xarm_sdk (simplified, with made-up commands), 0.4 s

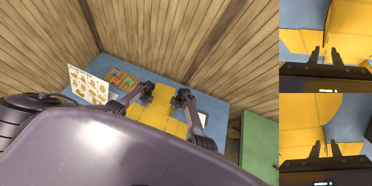R 495 -131 72, -18 0 -98, -3 -100 0, 30. L 423 112 62, -44 1 -90, -2 -100 0, 34. Base. Camera 116 25 877, 44 18 -88, 38 -93 0
right.set_servo_cartesian([494.7, -130.5, 71.6, 179.8, 10.2, -1.7])
right.set_gripper_position(232)
left.set_servo_cartesian([422.7, 112.3, 62.3, -179.9, 25.9, -1.4])
left.set_gripper_position(263)
base.move(0.0, 0.0, 0.0)

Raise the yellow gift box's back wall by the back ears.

right.set_servo_cartesian([496.0, -123.9, 31.4, 180.0, 10.0, -1.7])
right.set_gripper_position(185)
left.set_servo_cartesian([423.0, 111.4, 61.9, -179.9, 26.0, -1.4])
base.move(0.1, 0.0, 0.0)
